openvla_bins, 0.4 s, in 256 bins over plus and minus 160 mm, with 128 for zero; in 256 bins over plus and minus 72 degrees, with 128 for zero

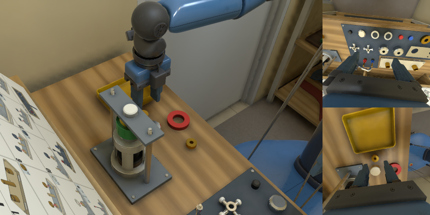R -36 -19 877, -6 68 73, 78 -42 46, 44. L 303 140 604, -29 75 59, 54 64 -55, 94. Base. Camera 703, 6 -68 -73

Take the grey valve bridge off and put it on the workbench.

143 98 67 128 128 128 157 128 128 128 128 128 128 255 128 128 128
